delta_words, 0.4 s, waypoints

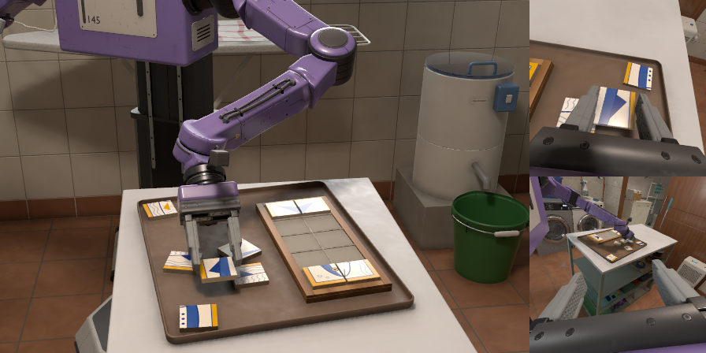R -586 338 1475, 80 23 -56, -47 -34 -81, 94. L -70 588 960, 17 60 -79, -98 0 -21, 54. Camera 643, 0 42 91, 100 -1 0

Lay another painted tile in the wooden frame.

R right 1 tipaway 0 L right 109 up 12 away 92 ccw 2 close 10
